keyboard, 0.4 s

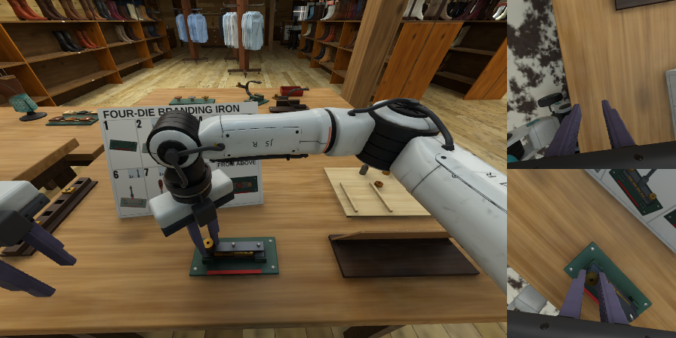R -100 380 212, 0 100 0, 78 0 63, 21. L -348 345 133, 0 100 0, -2 0 100, 38. Base. Head -9 39. Camera 442, 0 63 78, 100 0 0

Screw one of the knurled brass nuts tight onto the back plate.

R> d1 e51 x10
